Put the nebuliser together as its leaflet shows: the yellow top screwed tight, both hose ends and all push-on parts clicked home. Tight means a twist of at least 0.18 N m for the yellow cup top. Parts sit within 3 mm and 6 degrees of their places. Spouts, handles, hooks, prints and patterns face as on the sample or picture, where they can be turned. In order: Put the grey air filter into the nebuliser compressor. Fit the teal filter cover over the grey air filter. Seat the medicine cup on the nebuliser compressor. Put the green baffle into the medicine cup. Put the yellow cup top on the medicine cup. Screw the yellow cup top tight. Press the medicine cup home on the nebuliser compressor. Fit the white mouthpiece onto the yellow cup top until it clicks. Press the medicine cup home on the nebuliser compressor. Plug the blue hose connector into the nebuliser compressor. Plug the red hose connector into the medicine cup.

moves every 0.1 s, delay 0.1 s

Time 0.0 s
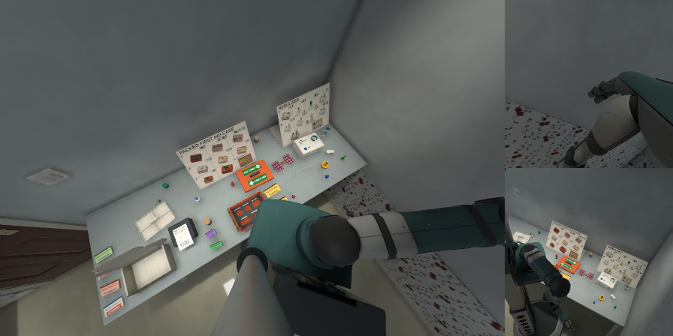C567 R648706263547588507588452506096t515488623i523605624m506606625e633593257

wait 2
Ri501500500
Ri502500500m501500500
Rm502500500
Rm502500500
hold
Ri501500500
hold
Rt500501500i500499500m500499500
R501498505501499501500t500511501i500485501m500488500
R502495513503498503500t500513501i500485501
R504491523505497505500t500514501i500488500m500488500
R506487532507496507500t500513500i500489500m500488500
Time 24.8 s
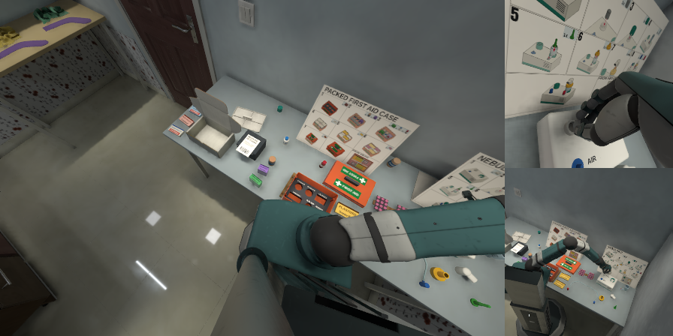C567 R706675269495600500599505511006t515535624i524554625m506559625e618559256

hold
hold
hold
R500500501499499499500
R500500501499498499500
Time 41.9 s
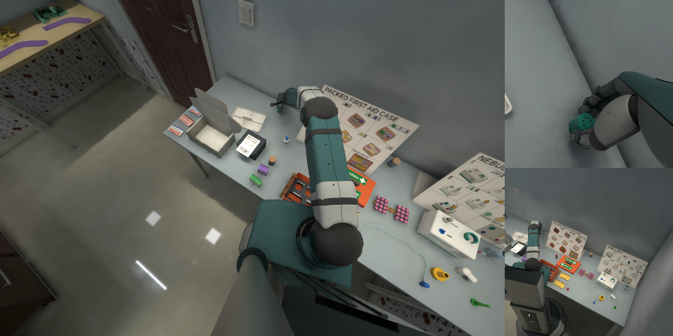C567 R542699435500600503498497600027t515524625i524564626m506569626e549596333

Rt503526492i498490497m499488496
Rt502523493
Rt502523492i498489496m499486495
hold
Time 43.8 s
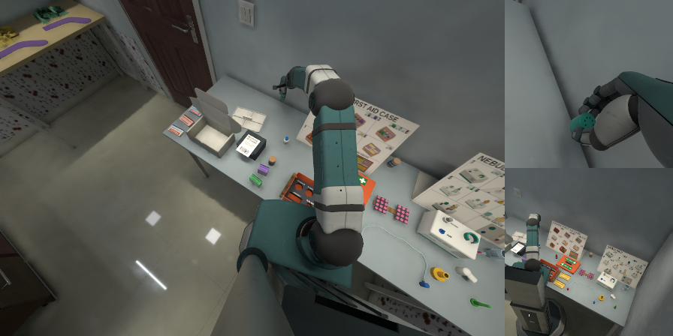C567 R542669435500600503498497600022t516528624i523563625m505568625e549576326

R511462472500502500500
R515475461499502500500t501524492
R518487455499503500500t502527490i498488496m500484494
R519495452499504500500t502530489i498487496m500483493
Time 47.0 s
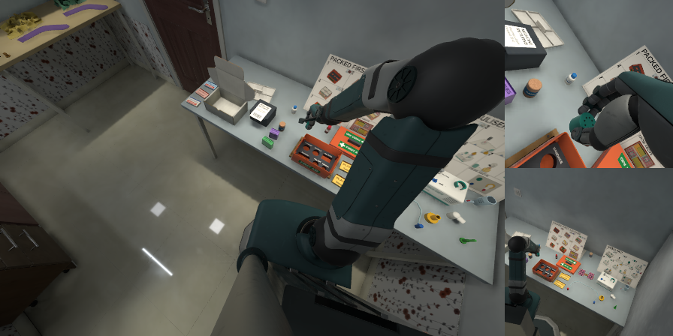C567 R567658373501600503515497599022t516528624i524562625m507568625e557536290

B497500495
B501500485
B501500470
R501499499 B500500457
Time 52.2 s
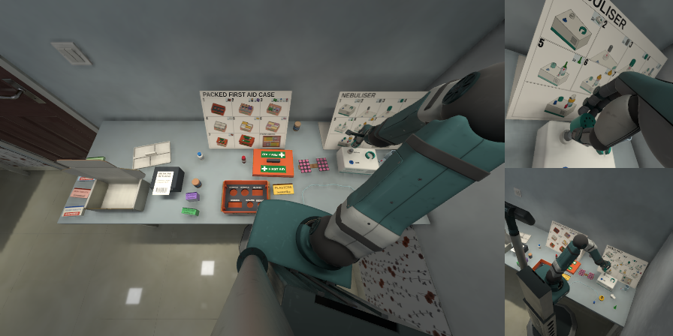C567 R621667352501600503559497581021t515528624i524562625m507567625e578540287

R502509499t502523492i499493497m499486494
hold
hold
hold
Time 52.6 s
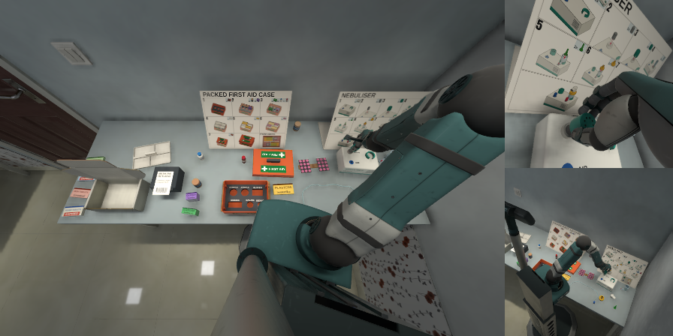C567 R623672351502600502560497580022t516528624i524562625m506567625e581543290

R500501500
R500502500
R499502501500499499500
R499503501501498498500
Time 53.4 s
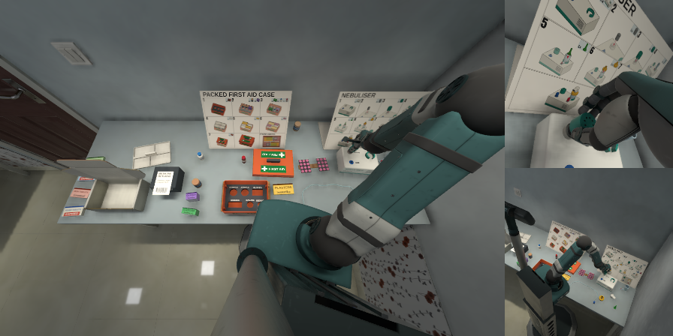C567 R622673352504600503558495582022t516528624i524562625m506567625e582544291

R500505500
R500505500
R500505500
R500505500
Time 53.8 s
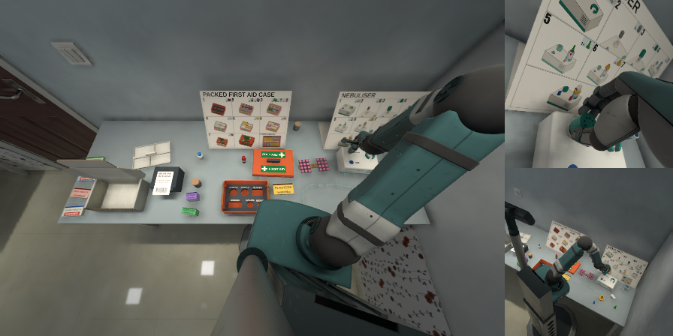C567 R622676352504600503557495582022t515528624i523562625m506567625e583546293

R500505500
R500505500
R500505500
R500506500
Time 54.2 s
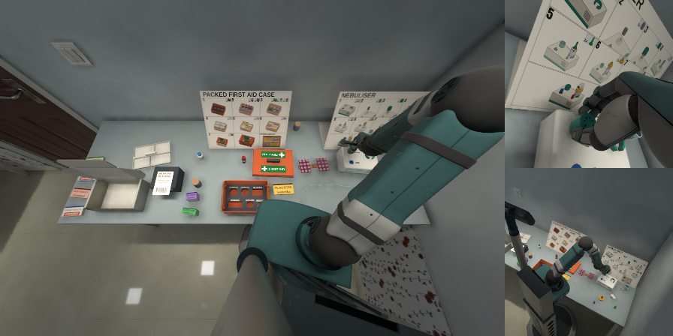C567 R622678352504600503557495582022t515528624i523562625m506567625e584547294

R500504500
hold
R500500500
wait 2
R499504499
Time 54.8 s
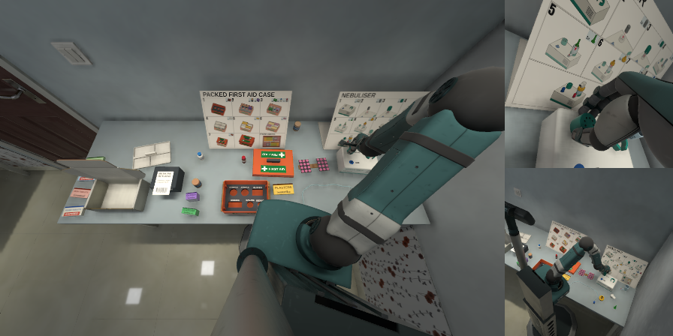C567 R622679352504600503557495582022t515528624i523562625m506567625e585548295

R499508498
R498511497
R497513496t502525491i498490497m500485494
R497514495t502527490i498488496m500482493
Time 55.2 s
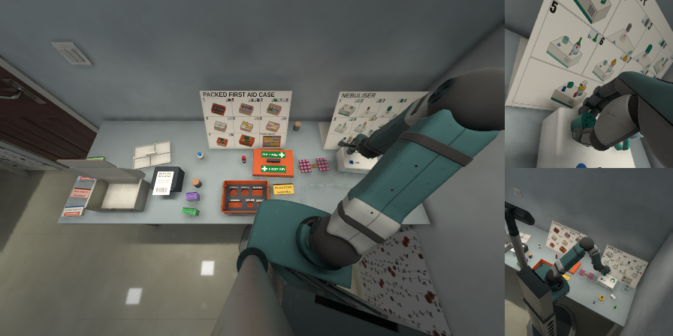C567 R622681352505600504557494582021t515529624i524563625m506568625e586549296

R497515495t503530488i498486495m500483495
hold
R499509496m499481494
R501503498
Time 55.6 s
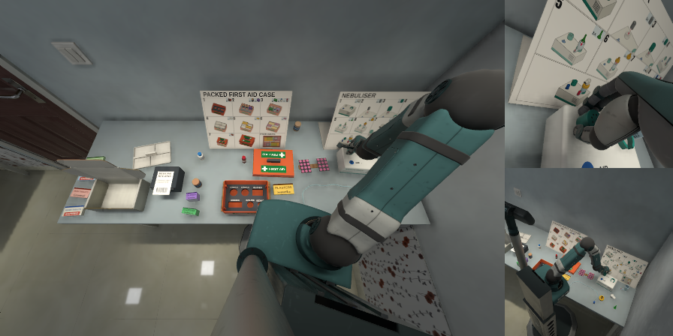C567 R622683352505600504557494582018t516533623i524562625m507571626e586550297

R502498499499500500500
R502494500
R503491501
R503491501t502528488m500479492
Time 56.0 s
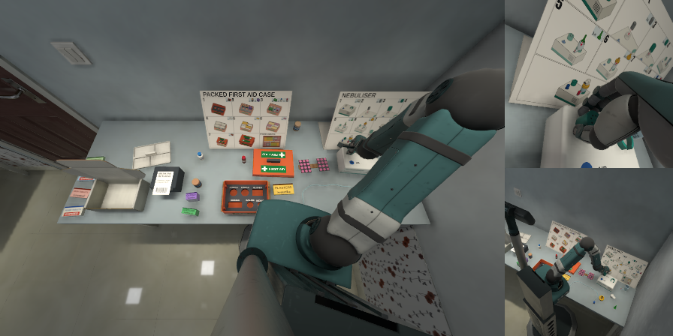C567 R621682351505600503557495582017t517533623i524560624m506571626e586550296

hold
R502497499i499493498m499481493
Rt498515493i499490497
Rm499490496
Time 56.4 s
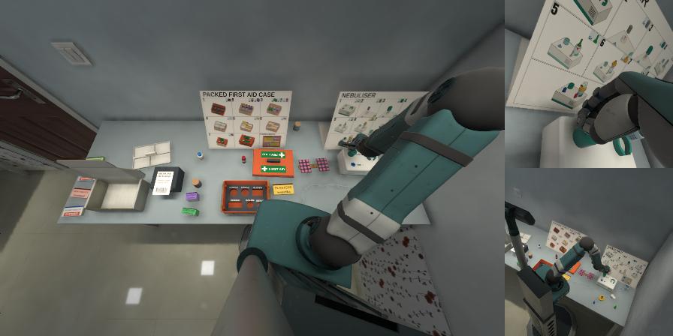C567 R622680352505600503557495582000t520548619i523556623m506558623e585549295

R500500499500500500500t500512494i498487495m500491496
Rt501512494i497486495m500490496
Rt501512494
Rt501513494
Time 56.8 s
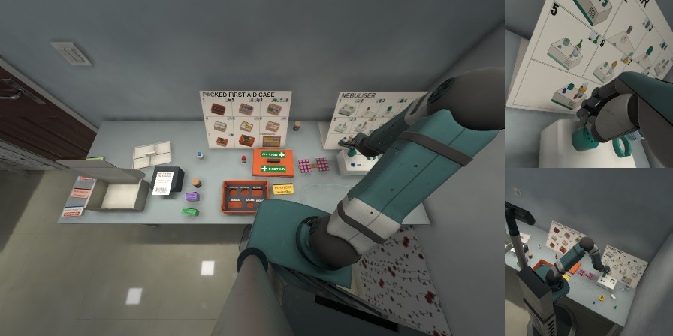C567 R622680353505600503557494582000t517551618i524556624m506554622e585549296

R500500499i497486495m499491496
Rt501514493i497485494m499490495
hold
Rt501514492i496486494
Rt501513492i496488495
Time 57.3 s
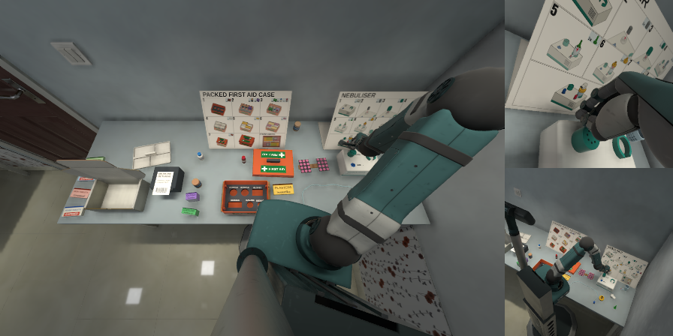C567 R622680353505600504557494582000t517552618i525553624m506553623e585549296

R500499497t500501498i498497499m500500499
R500499496t498474505i500517503m500518503
Rt497454506i500533503m500531503
Rt497453505i501531501
R499502495t495451502i499520499m500519500
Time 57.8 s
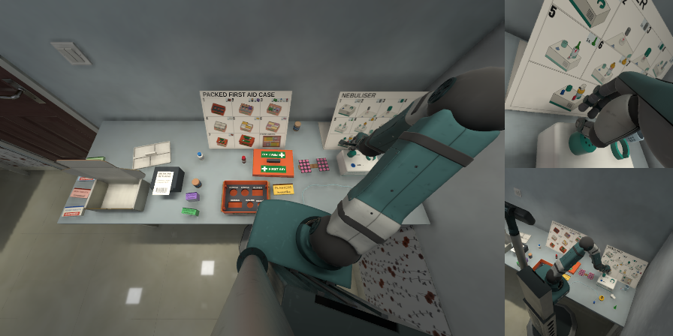C567 R622679353505600504557494582028t521534622i526577628m506576626e585548295

R501500497t494465496i499508498
R501492500t499493499
R502483501t501507501
R513477501500503501500i499500500
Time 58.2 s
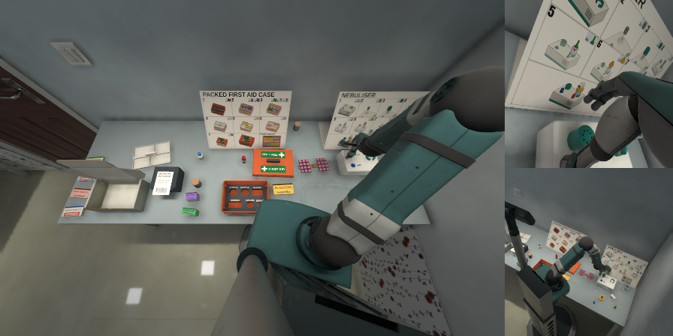C567 R622677352505600503557495582079t514495622i525590626m506589626e584548294

R527476500500507502500t501507502i499499500
R531484500500511506500t500503501
R528492500500513509500
R523498500499514510500
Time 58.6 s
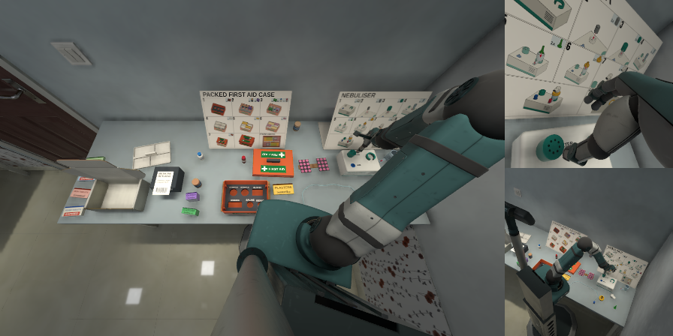C567 R632669352499600503567499574070t515504624i524589626m506589626e584544289

R521500500499515511500
R520500499500515510500
R519500499500515510500
R519500499499515510500
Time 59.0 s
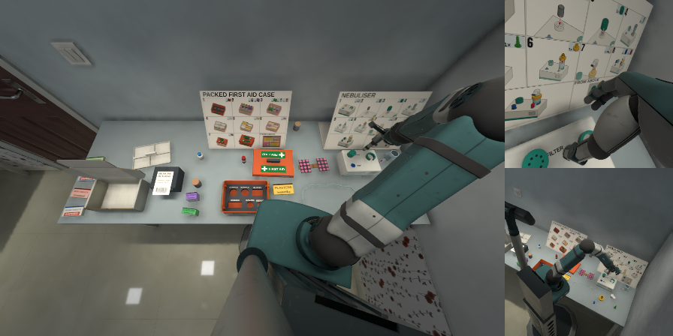C567 R640669353484599504581511558070t515504624i524589626m506589626e588547289

R519501498499515510500
R519500499499515509500
R519500499499515509500
R519500499499515509500
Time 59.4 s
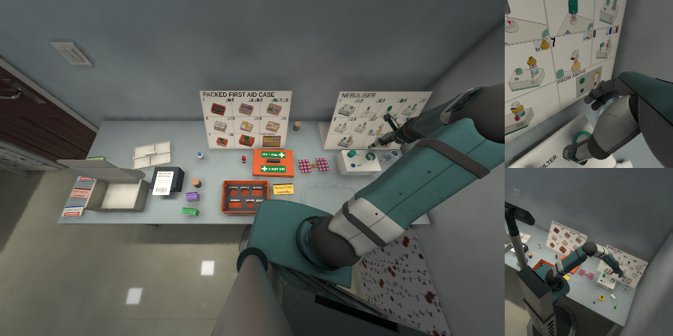C567 R648669353470595508589525538070t515504624i524589626m506589626e593550290

R519501499498515509500
R519500498498516509500
R519500498498516508500
R519501499498516508500
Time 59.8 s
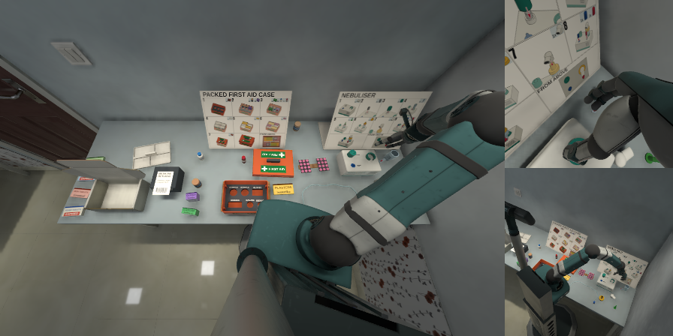C567 R656669352460591514591538515070t515504624i524589626m506589626e598555291

R519501499498516508500
R518501499498516508500
R518500499497516508500
R518500498497516508500
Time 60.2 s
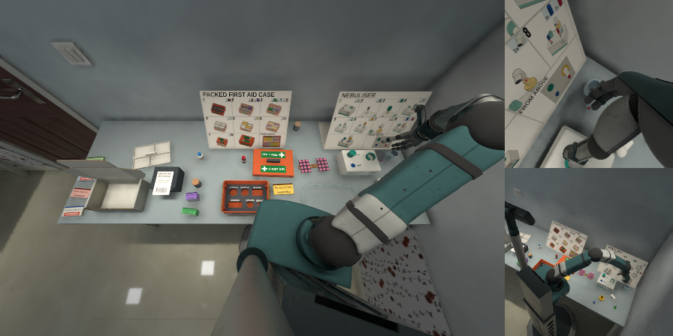C567 R663669352453586521587549492070t515504624i524589626m506589626e604561293

R519501499497516507500
R520502500497516507500
R521503500496516507500
R526507499497515506500
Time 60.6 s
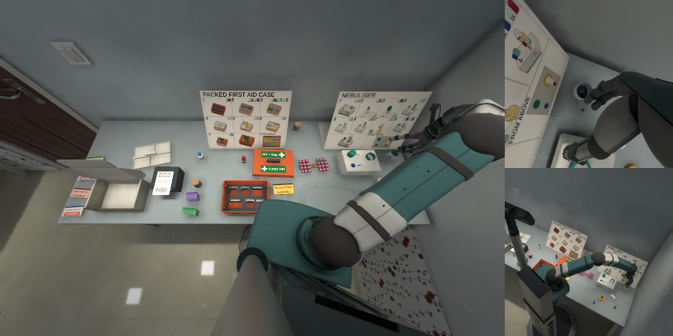C567 R672669352450582529576557469070t515504624i524589626m506589626e610570294

R530512499497513504500
R526514499498509503500
R519512500
R510506500500501500500
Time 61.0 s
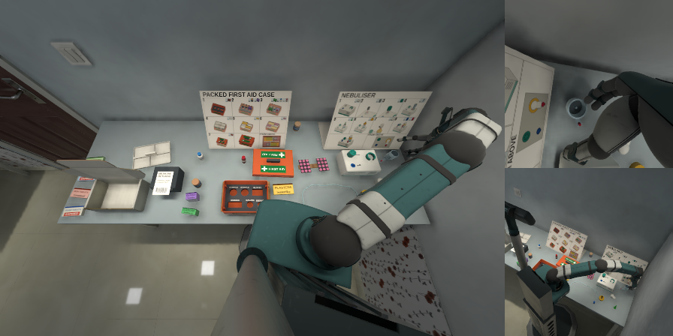C567 R683674352450580534565560455070t515504624i524589626m506589626e617587296

R503502500
hold
hold
R500507499
R500515498
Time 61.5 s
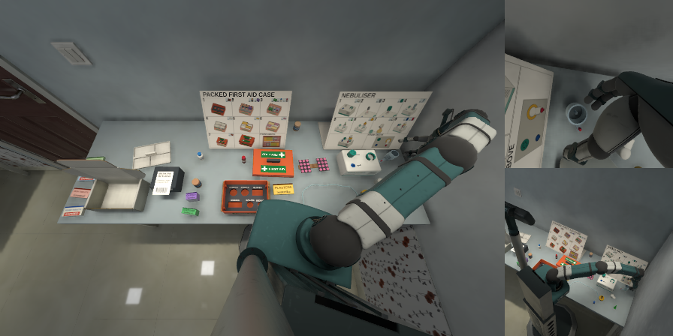C567 R684675352450580534565560454070t515504624i524589626m506589626e619592296

R500522499
R500527500500501499500
R500527500
R500523500500500500500
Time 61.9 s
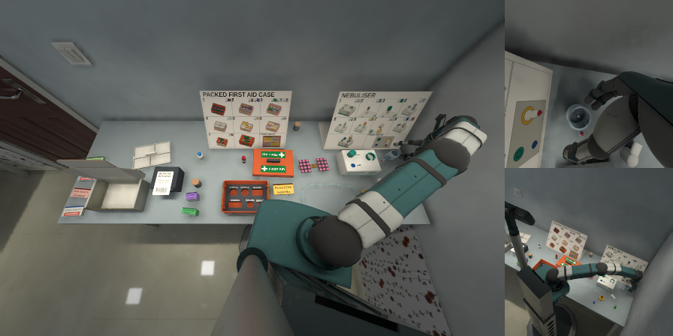C567 R685684352451580534565560454070t515504624i524589626m506589626e620596296

R500518500
R500513500
R500506500
hold
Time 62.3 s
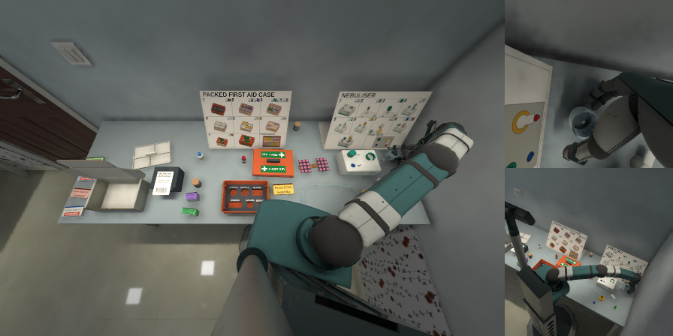C567 R684693352451580534565560454070t515504624i524589626m506589626e621602297

R500500500
hold
Rt500505500i500497500m500495500
hold
R501500500t500505500i500497500m500495500
Rt500504500i500497500m500495500
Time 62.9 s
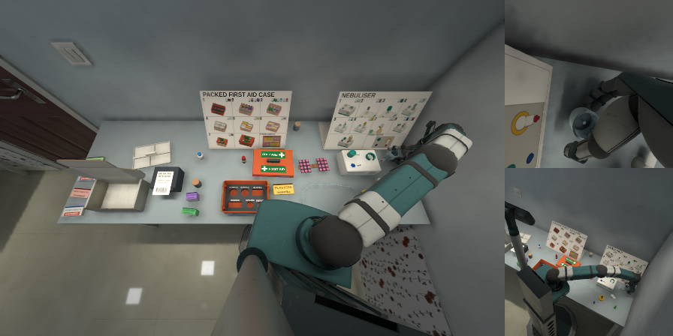C567 R685693352451580535565560454063t515508624i524587626m506585626e621603297

Rt500504500i500497500m500495500
Rt500504500i500497500m501495500
Rt500504500i500496500m501494500
Rt500504500m500494500
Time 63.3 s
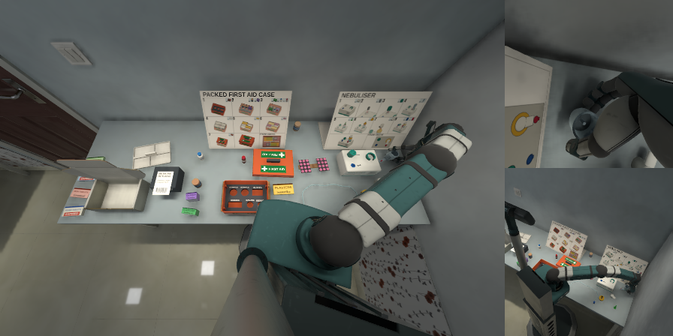C567 R685693352451580535565560454054t515512624i524584626m506579626e621603297

Rt500499500i500496500m500499500
Ri500495499
Ri500494500
Ri500495500
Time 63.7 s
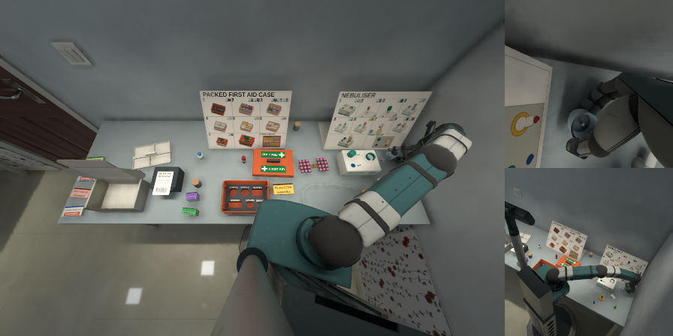C567 R685693352451580535565560454050t515512624i524578626m507577626e621603297

Ri500495500
Ri500494500
Rt500505500i500498500m500497499
Rt501514499i499496499m500493498
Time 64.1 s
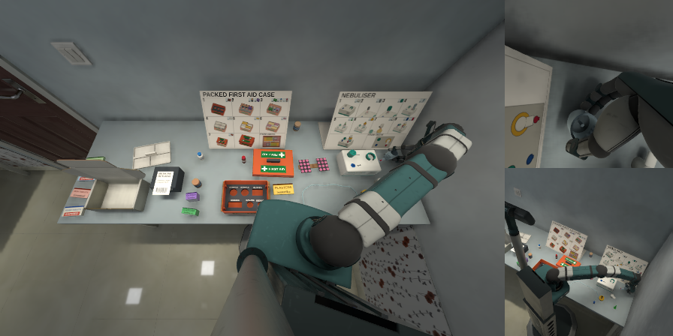C567 R685693352451580535565560454048t515511624i524573626m507577626e621603297

Rt501521497i499493498m499491497
Rt501520497i499491498m499492498
Rt501521496i499489498m500490498
Rm500489498
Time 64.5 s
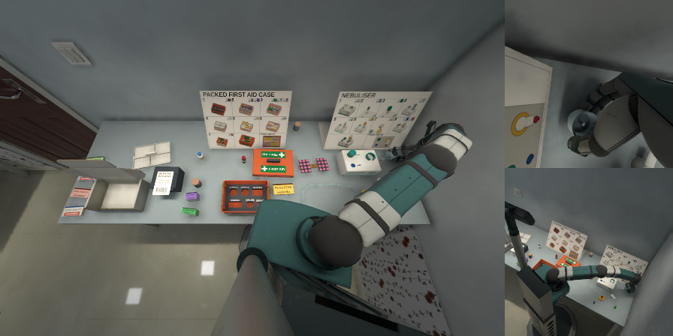C567 R685693352451580535565560454041t515516624i524572625m506574625e621603297

Ri499489498m500489497
hold
hold
R499501500
